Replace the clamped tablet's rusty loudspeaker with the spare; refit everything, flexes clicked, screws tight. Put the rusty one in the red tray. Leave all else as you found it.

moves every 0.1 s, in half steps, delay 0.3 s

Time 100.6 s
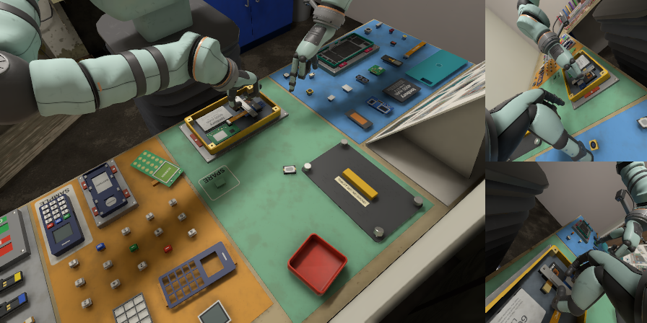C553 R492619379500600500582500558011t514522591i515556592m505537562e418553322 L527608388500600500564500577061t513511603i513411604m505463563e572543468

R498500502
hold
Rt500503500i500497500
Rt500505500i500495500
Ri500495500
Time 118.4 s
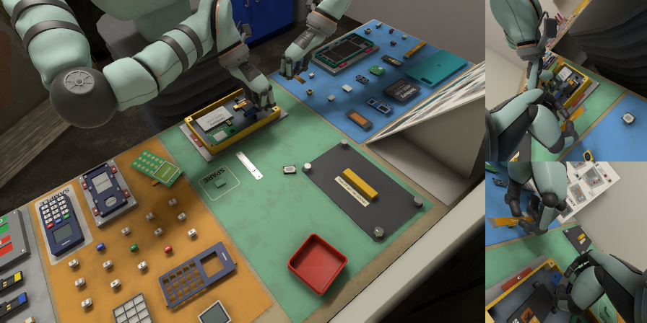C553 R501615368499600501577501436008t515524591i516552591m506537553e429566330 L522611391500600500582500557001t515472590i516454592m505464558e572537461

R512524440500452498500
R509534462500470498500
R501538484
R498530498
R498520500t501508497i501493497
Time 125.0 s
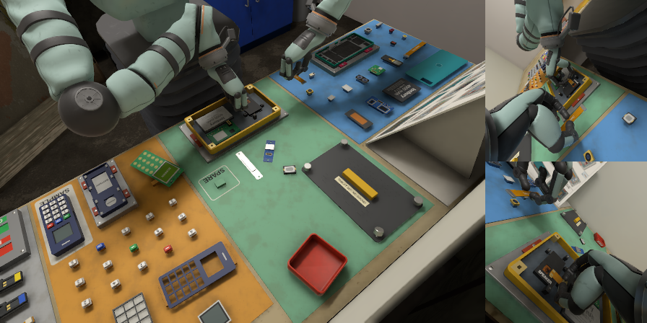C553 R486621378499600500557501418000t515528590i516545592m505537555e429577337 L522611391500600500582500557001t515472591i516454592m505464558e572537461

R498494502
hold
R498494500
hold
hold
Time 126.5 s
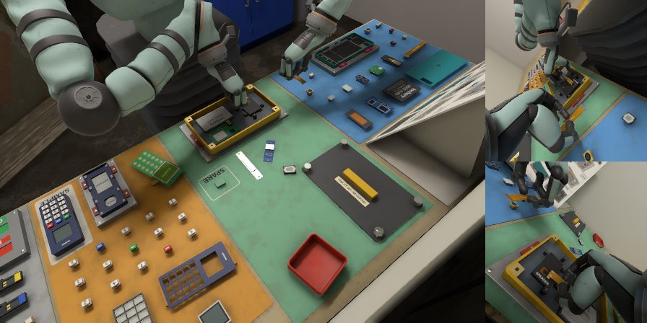C553 R486619378499600500557501418001t514528591i516545592m505538553e430576337 L522611391500600500582500557001t515472591i516454592m505464558e572537461

hold
hold
R502484498498496500500
R512472492500490500500t501510495i501492495m500500499
R533480479500474500500t501508496i501493496
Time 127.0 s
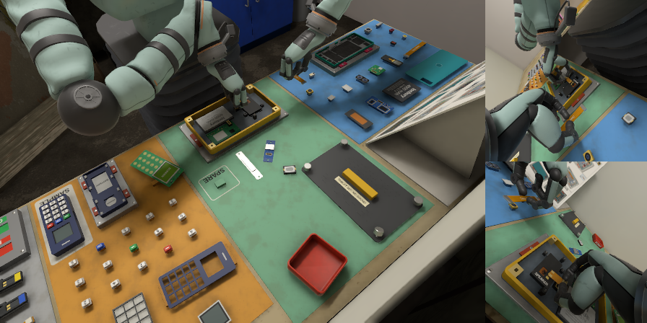C553 R486618378499600500557501418001t514528591i516545592m505538553e430576337 L522611391500600500582500557001t515472591i516454592m505464558e572537461

R557492464500458500500t501507496
R570496453502446500500i498494497
R576496451502442498500t502507497i500495498e489448466
R578496451500440498500t502506497
R574500451500442498500
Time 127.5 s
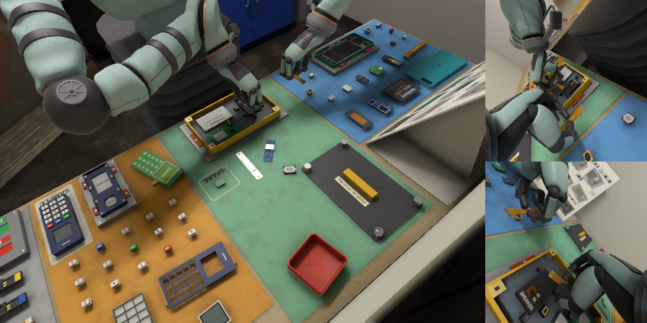C553 R496615372498600500575501434001t514528591i516545592m505538552e429571333 L522611391500600500582500557001t515472591i516454592m505464558e572537461

R560516460502454496500t501506497
R543532470502468496500m500500501
R521536485500482498500
R504532496
R498524500
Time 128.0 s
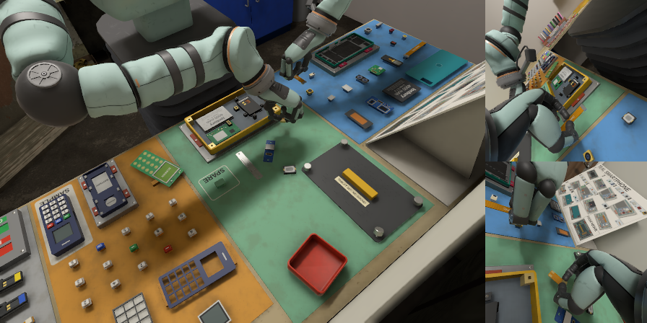C553 R515618360499600500597501477001t515527591i516545592m505538552e429561328 L522611391500600500582500557001t515472591i516454592m505464558e572537461

R496516500t501504498i501496498
Rt500501499i500499499
R498500500t500499500i500501500
Rt500499500
Rt500498500i500502500
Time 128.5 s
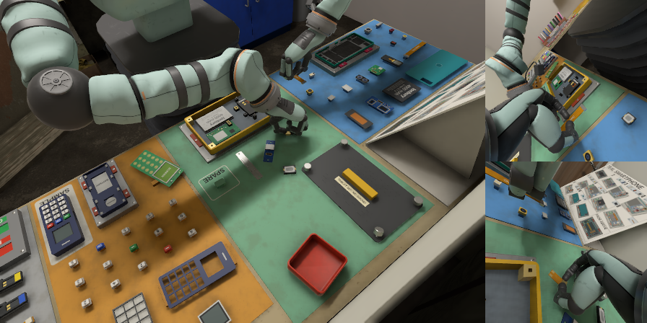C553 R516625358499600500598501482002t515527591i516545592m505538553e429565329 L522611391500600500582500557001t515472591i516454592m505464558e572537461

Rt500497500i500503500
Rt500494500i499507499m500500501
Rt500496500i499508500m500499504
Rt500499500i499506500m500499506
Rt500502500i500503500m500499506
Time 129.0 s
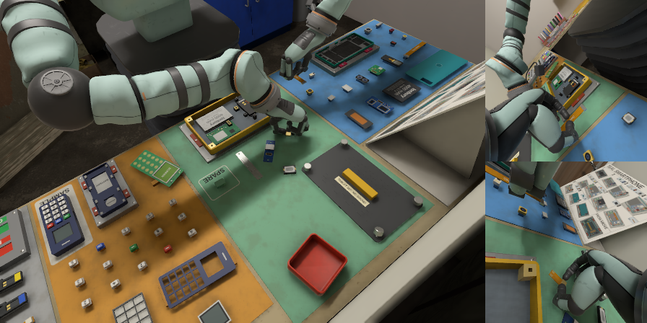C553 R517625358499600500598501482007t515524591i515549592m505538553e429565329 L522611391500600500582500557001t515472591i516454592m505464558e572537461

Rm500500505
hold
Rm500500502
hold
hold
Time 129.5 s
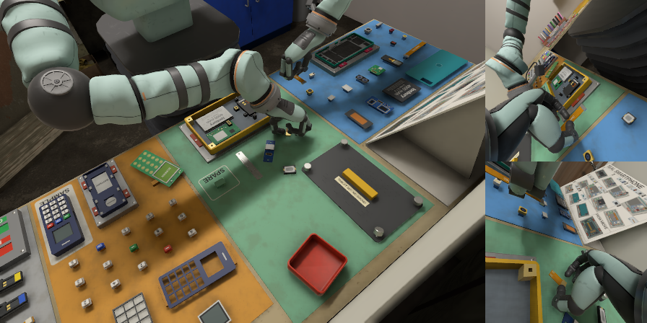C553 R517625358499600500598501482010t515523591i515555592m505536561e429565329 L522611391500600500582500557001t515472591i516454592m505464558e572537461

R498480502
R492462500t499497500i499503500
R470452499500492500500t499492501i499508500
R446450498500480498500t499490500i499510499e453458466
R416464501500462494500t499492500i499508499e422460461
R396484512502448494500t499496499
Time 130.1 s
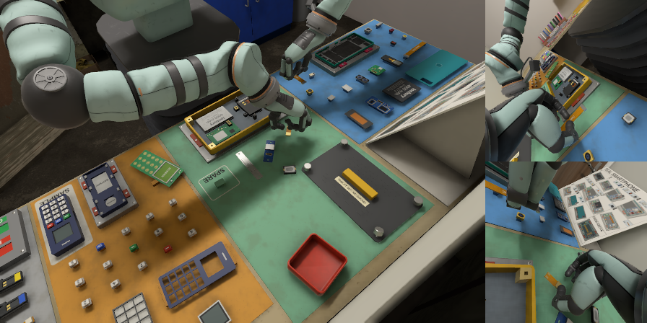C553 R514619359499600500599501484014t514521591i514558592m505536562e427561327 L522611391500600500582500557001t515472591i516454592m505464558e572537461

R407496534502440494500
R436498557504440494500
R471498579504442494500
R497500588504446496500
R507508568504460498500
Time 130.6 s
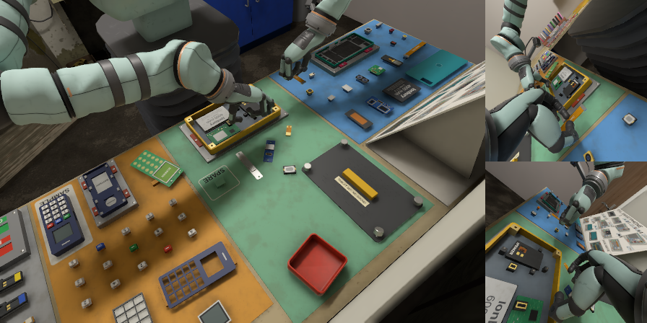C553 R494615364505600500597495525025t513513590i513566591m505536562e410554320 L521611390500600500582500557001t515472591i516454592m505464558e572537461

R506514540502478498500
R501508518
R498500506502498500500
R498498502
hold
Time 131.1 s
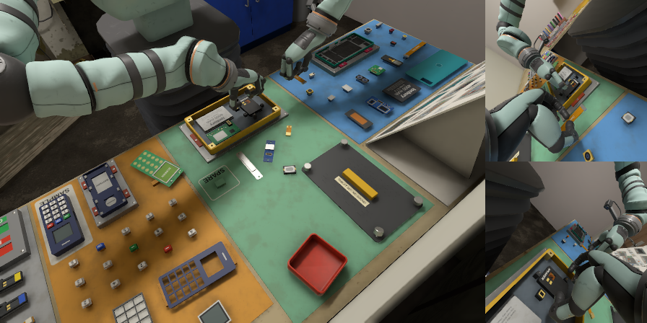C553 R494617380508600505582491557025t513513590i513566591m505536562e417553321 L522611391500600500582500557001t515472591i516454592m505464558e572537461

hold
hold
R498506500
R498514500
R498516500
R498514502
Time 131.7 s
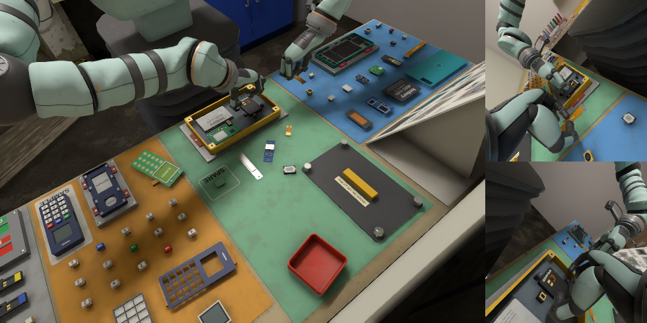C553 R494617380507600506581491557025t513513590i513566591m505536562e418553321 L522611391500600500582500557001t515472591i516454592m505464558e572537461

R498510502
R498506502
hold
R498500500
Rt500502500i500498500
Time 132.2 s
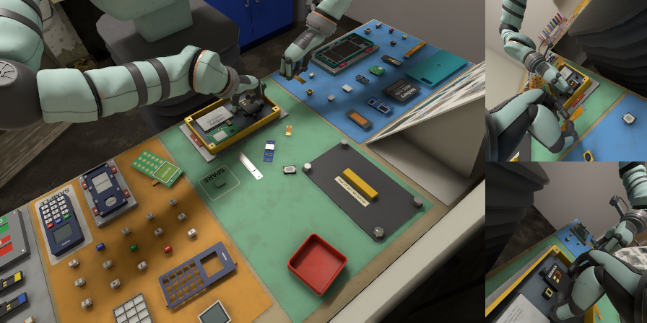C553 R494622380507600506582491557025t513513590i513566591m505536562e417556322 L522611391500600500582500557001t515472591i516454592m505464558e572537461

Rt501504500i501495500
R498498502t501504500
Ri501495500
Rt500498500i500499500
Rt500501500i500498500m500500499
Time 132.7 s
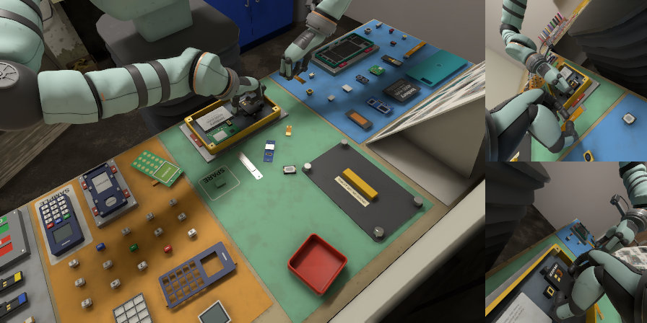C553 R494622380507600506582491557023t513515590i513564591m505536562e417556322 L522611391500600500582500557001t515472591i516454592m505464558e572537461

Rt500502499i500497499m500500498
Rt500503499i500496499m500500497
R498494502t500504499i501495499
R498492502i501494499m500500497
R496490500t500505499i501493498
R496488500t500506499m500500497
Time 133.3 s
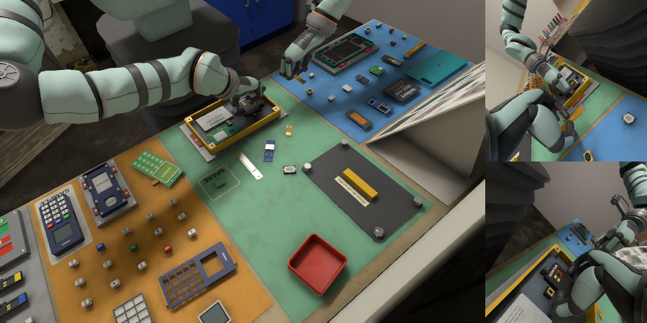C553 R494622380507600505582491557020t514516590i514561591m505536559e418556322 L522611391500600500582500557001t515472591i516454592m505464558e572537461

R498486500i501492498
R498484500
R498484502m500500498
hold
hold
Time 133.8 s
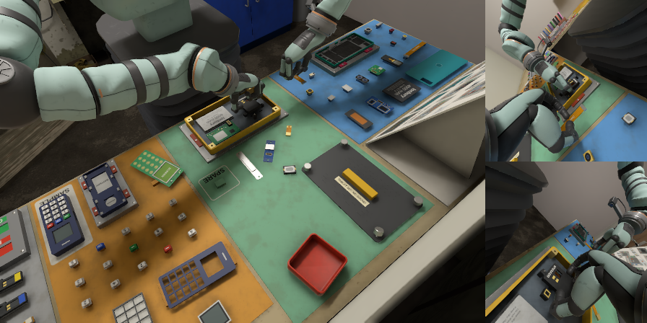C553 R494620380507600505582491557020t514516591i514561592m505536556e417555322 L522611391500600500582500557001t515472591i516454592m505464558e572537461

Rm500501498
hold
R498494498
R498482492
R497474478
R500482448
R507492422500498500500
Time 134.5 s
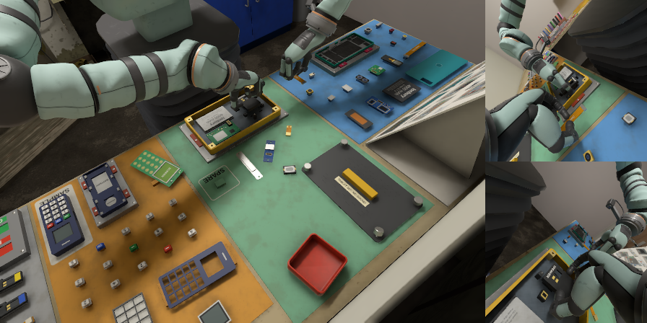C553 R494618380507600506582491557020t514516591i514561592m505537553e417552321 L522611391500600500582500557001t515472591i516454592m505464558e572537461

R527496421
R555496432
R590498456498498500500
R619500481
R632510501
